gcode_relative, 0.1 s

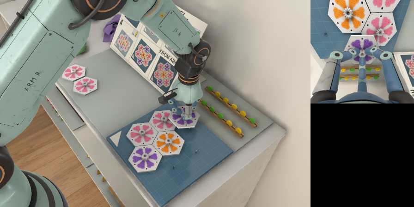R 514 -1 83, 0 1 -100, 53 85 1, 15, tips 0 -15 146, 13 8 147, -14 8 146. Base. Camera 74 -425 776, 41 54 -73, 79 -61 -1

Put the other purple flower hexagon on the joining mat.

G91 G1 X0.8 Y-6.5 Z-8.0 A-0.3 B-0.1 C0.7 S0.2
